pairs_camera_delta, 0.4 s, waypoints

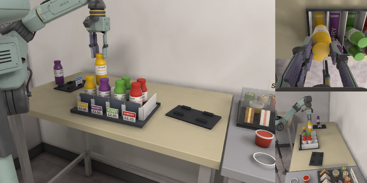R -160 -162 908, 0 94 35, 92 14 -37, 34. Base. Camera 1241, 1 -94 -34

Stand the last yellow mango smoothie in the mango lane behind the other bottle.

position x=-17 y=+43 z=-1 rotation rx=-0.7 ry=-0.1 rz=+0.4 grip=-5 | base forward=+0 left=+0 turn_left=+0.0
